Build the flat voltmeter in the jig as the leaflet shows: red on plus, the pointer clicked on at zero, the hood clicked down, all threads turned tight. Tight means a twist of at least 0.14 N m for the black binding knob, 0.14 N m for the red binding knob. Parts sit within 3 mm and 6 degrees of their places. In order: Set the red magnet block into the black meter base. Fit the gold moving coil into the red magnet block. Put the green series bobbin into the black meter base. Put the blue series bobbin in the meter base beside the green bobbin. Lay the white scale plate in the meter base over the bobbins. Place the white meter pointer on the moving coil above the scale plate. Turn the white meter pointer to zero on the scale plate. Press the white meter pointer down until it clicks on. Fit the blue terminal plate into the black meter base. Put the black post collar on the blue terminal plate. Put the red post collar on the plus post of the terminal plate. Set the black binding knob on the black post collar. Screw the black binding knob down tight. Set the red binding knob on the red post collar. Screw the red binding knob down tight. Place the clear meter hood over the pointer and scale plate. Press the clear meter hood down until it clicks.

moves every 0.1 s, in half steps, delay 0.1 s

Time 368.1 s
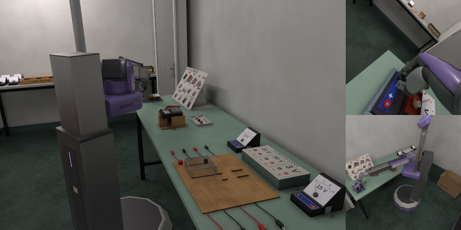C517 R435637837500600500475500597013t514533621i524561622m507562622r492529569l483530559e442582786

R499496498500540500500r500500496l501501499
R499496498500538500500t504521491i498489497
R501496497500538500500r500500497l500501499
R499496498500538500500r500500497
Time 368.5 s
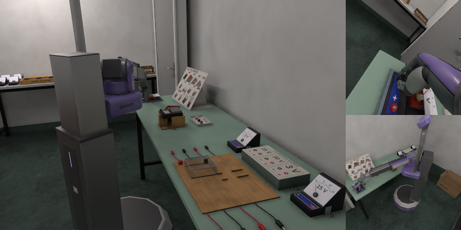C517 R434637837500600500502500600013t515534621i523561622m506561622r492528566l484531557e435582784

R499496498499540498500
R499496498499540498500
R499496498502540499500
R499496498500540500500
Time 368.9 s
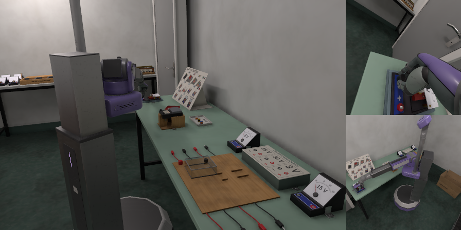C517 R434637837500600499530500596012t514534621i523561623m506561622r492528564l483531556e428582784

R501496497500540500500
R499496498500540500500
R499496498500540500500
R499496498500540500500
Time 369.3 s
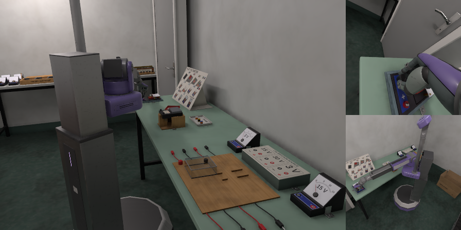C517 R434637837500600500555500583012t514534621i523561623m506562622r492528564l483531556e422582787

R499496498500538500500
R499496498500538500500
R501496497500540500500
R501496497500532500500
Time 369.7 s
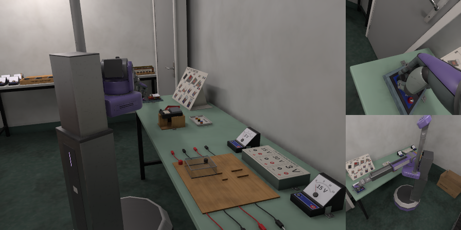C517 R434637837500600500576500565012t513534621i523561623m506562622r492528564l483531556e416582792

hold
R499496498
hold
hold
Rt503511497i499494499m500495498r500500499
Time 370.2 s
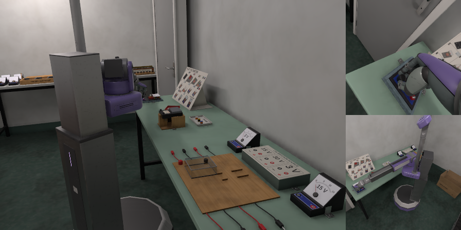C517 R434637837500600500582500557014t512533621i523560622m506563622r492528564l483531556e415582793

Rt501500500i500499500m500499500r500500501
Rt500499500i500501500m500501500r499500500
Rr500500499
Rt501500499i500501500m500501499r500500499
Rt501499499i500501500
Rt501496500i500504500m500504500
Rt500497500i499505500
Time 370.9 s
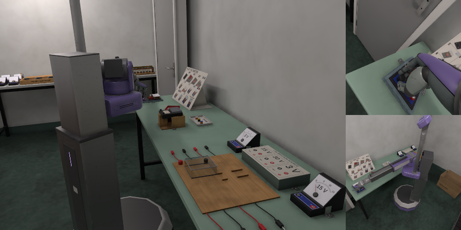C517 R434637837500600500582500557019t513530621i524563623m506565622r492528565l483531556e415582793

Rm500502500r500500501l500500501
Rt501499500i500502500r500500505l500500506
R501498497500496500500t502499501m500499500r499502509l500499508
R501498497500490500500m501500501l500501507
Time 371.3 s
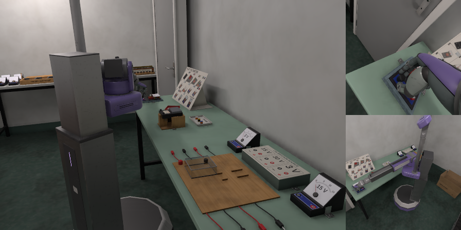C517 R434637837500600500582500558024t514528621i523567623m506567622r492529570l483531561e415582793

R501498497500470500500r499501505l500500504
R501498497500442500500r500501503l500501502
R501496497500420500500r500501503l500501502
R501496497500408500500r500501503l500501502
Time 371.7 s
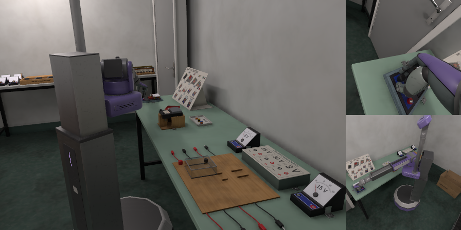C517 R434638837500600499556501583025t515528622i523567623m507568623r491531575l482531565e422582787

R501496497501404502500l500501505
R504496498501402502500
R504496498503404501500
R502496499503404501500
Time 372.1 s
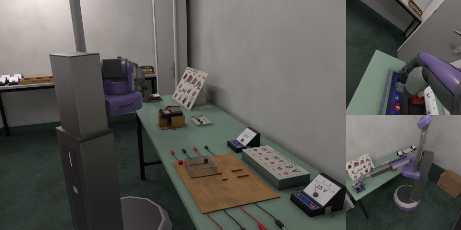C517 R434638836502600499491501600025t515528622i523567623m507568623r491531578l482532570e438582785

R502496499502406504500t500503500i500497500m500496500
R502496499500408504500t500505500i500496500m500494500
R502496499499426503500i500495500m500494500
R500496500501452502500t500504500i500495500m500494500
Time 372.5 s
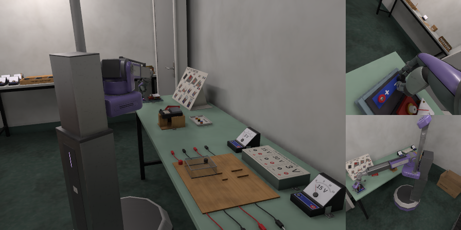C517 R435637837501600500435501576017t515531622i523563623m507563623r491531578l482532570e451582793

R501496497501476502500t500499500i500496499m500499499
Ri500499500
Rt500510497i500496500m499494498r500500498
R499496498t502519493i499492498m499489496r500499496l501499497
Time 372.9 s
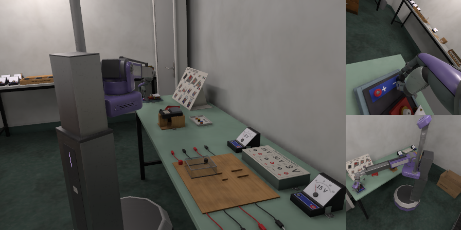C517 R435637837501600501427500569016t515531622i524562623m506561623r491531578l482532570e453582795

Rt502522491i498489497m499488495l501499496
Rm500488495r500499496l502499496
Rt502521492i498490497r500499496l502500496
R499496498500506500500t502522491i498489497r500499496l501500496
R499496498500516500500r500499496l501499496
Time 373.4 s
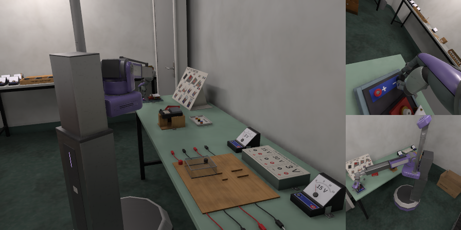C517 R435637837500600500428500569013t516532622i523560622m507560623r492530573l484531564e453582795

R499496498500526500500t502523490m498488494r500499496l500499496
R501496497500534500500m498487494r500499496
R500496496500538500500t503524490r500499496l500500498
R500496496500540500500t505523490r500499496l500501498
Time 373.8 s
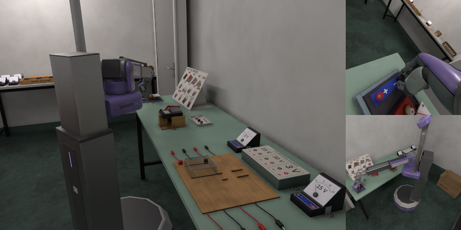C517 R435638837500600500443500582012t513533622i523560622m505560623r492529569l483530559e449582791

R499496498500540500500
R499496498502538499500t507523490r500500496
R499494498502538499500
R498494496500540500500
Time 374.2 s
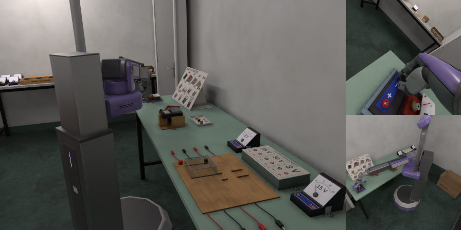C517 R435638837500600500468500595011t512533621i523559622m505560623r492528566l483531557e443582786

R499496498500540500500
R498496496499540498500
R499494498499534498500t509523490r500501498
R501494497500524500500
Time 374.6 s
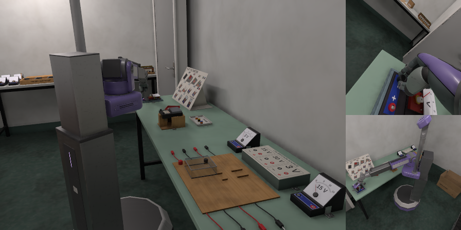C517 R434638837500600500495500600011t511533621i523559622m505560623r492528565l483531557e437582784

R501496497502516499500
R500496496500514500500
R499496498500514500500
R499496498500514500500t511523490m500486493
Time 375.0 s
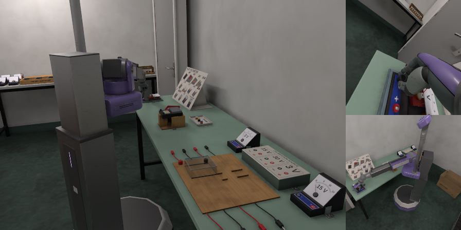C517 R434637837500600500507500600011t511533621i523559622m505560623r492529564l483531557e434582784

R501496497500498500500
hold
R501496497
hold
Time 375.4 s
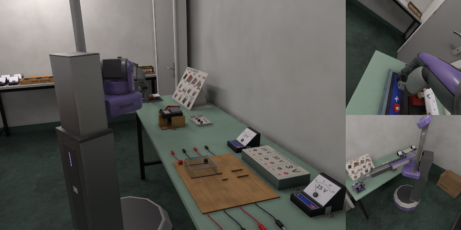C517 R435638837500600500507500600011t513533622i523559622m506560623r492529564l483531557e435582784

hold
R498494496500514500500
R498492496500528500500t511527487i498488496m499485492
R499492498500534500500t511528487m499484492
R499494498500534500500t512528487
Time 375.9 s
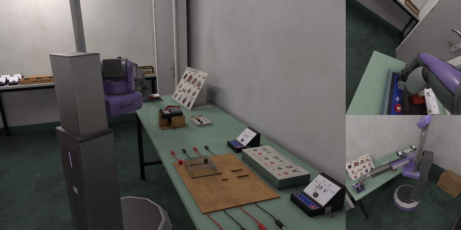C517 R435637837500600500519500598011t513533621i524559622m507560623r492529564l483531557e431582784

R499494498500534500500
R498494496500532500500
R497494497500520500500
hold
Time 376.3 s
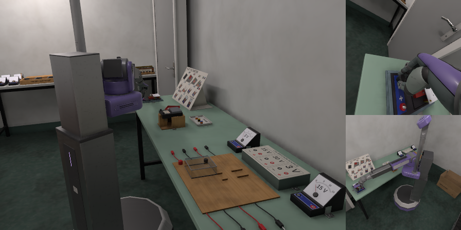C517 R435637837500600500540500592011t512533622i524558622m508560623r492529564l483531557e427582785

Rt513528486i497488496m497483491
hold
hold
R499494498t511522491i497491497m499487494
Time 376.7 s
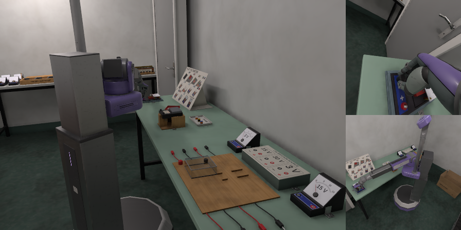C517 R435637837500600500540500591011t512533621i524558622m506560623r492529564l483531557e427582785

Rt504507498i499497499m500496498r500500499
Rt500499500i501500500m501500500r500500499l501500500
Ri501500500m500501500r499500500l499500500
Rt501499500i500501500r499500500l499500500
Ri499501500m500500499r500500499l500500501
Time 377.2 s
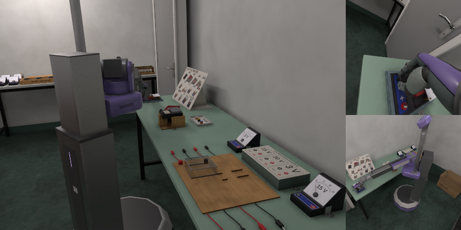C517 R434637837500600500541500591015t511531622i525560622m507563623r492529565l482531556e426582785

Rt501498499i499503500m500502499r501500500l501500500
Rt502495499i499507500m500505499r500500503l501500504
Rt503496500i499508501m499505500r499501506
Rt502498500i500505500m499503500r499501505l500501509
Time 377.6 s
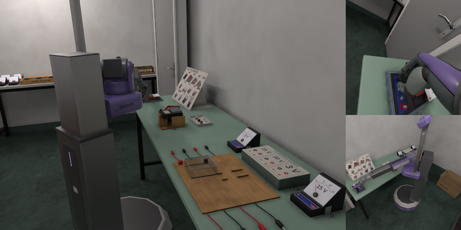C517 R434637837500600500541500591023t513528621i524565622m507566622r492529567l483531558e426581785

Ri500501500l500500505
R499494498t501501500i500499500r500501503l500501508
R499488498r500501503l500501506
R501472497r500501503l500501506
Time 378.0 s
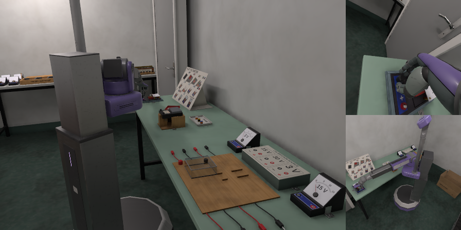C517 R434636837500600500541500591026t515527621i524568623m506568623r492530573l482531566e426581785

R501462497r500501503l500501502
R501460497r500500502l500501502
R499468498r500500502l500501502
R499480498
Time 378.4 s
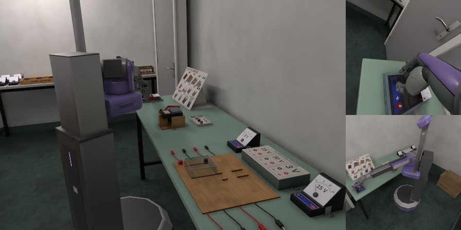C517 R434630837500600500541500591025t515527621i524567623m506568623r492531577l482532569e426575785

hold
R501496497
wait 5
R501500497
hold
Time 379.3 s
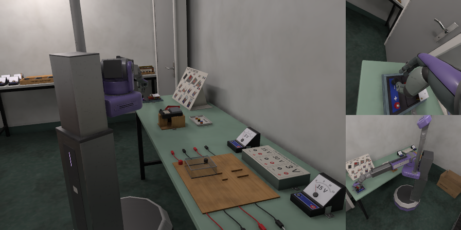C517 R434628837500600500541500591025t515527621i524567623m506568623r492531578l482532570e426574785

hold
hold
R505494487500508500500t500497500i500504500m500503500
R512490473502516499500
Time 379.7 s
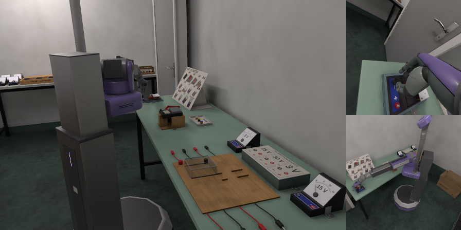C517 R435628836500600500542500591026t515527621i524568623m506568623r492531578l482532570e426574784

R520484452502528499500i500503500
R527480433500540500500
R537474411499554498500
R547468394499566498500
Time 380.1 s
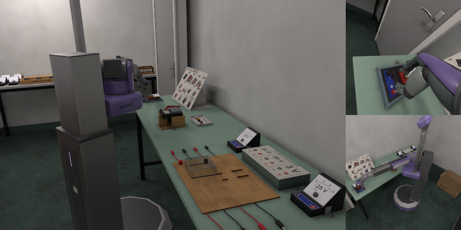C517 R440625823500600500565500576031t515524621i524571623m506571623r492531578l482532570e425571774

R554464381500572500500
R556464376498576501500
R558468375497574499500
R558472375497572499500
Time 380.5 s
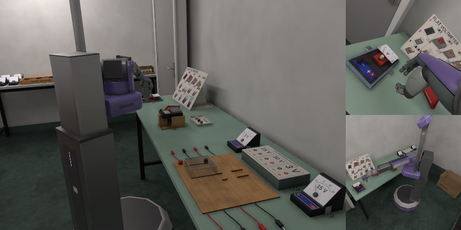C517 R451618799500600501594500534031t515524621i524571623m506571623r492531578l482532570e426565760

R562478374497570499500
R564484373497566499500
R564492375497562499500
R565496376497558499500
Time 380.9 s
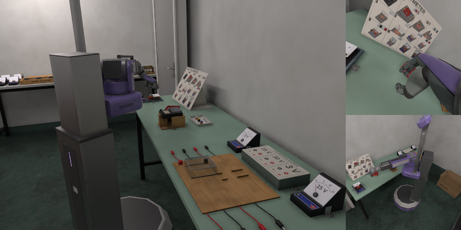C517 R464615774500600501599500488031t515524621i524571623m506571623r492531578l482532570e434562748

R568500378497554499500
R570500379498552501500
R573498380498550501500
R577498382497546499500
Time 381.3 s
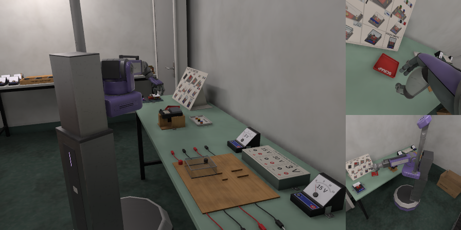C517 R478615749500600501588501453031t515524621i524571623m506571623r492531578l482532570e446562734

R581498383497544499500
R584500385498542501500
R587500386498540501500
R589500390497540499500
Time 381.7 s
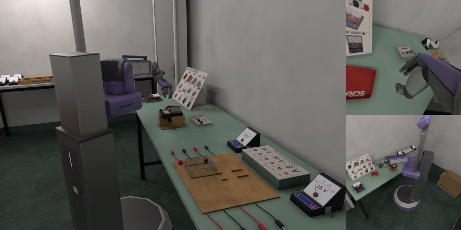C517 R495616726499600501571501429031t515524621i524571623m506571623r492531578l482532570e463562720

R590498392497538499500
R591498391497536499500
R589500390499534498500
R588500388499534498500
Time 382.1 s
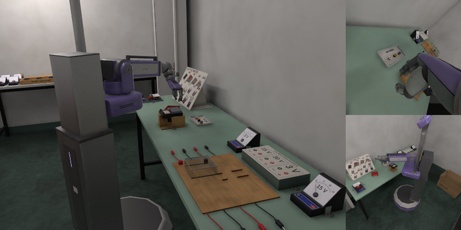C517 R513615705500600500551500414031t515524621i524571623m506571623r492531578l482532570e481562706

R584500385499532498500
R579498383497530499500
R572498378497528499500
R567498376500526500500
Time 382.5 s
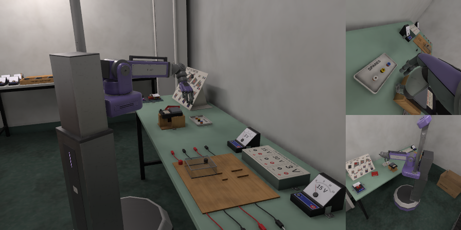C517 R529615681500600500531500405031t515524621i524571623m506571623r492531578l482532570e498562690

R561500372500524500500
R556500370497524499500
R546500368497524499500
R538500365497524499500
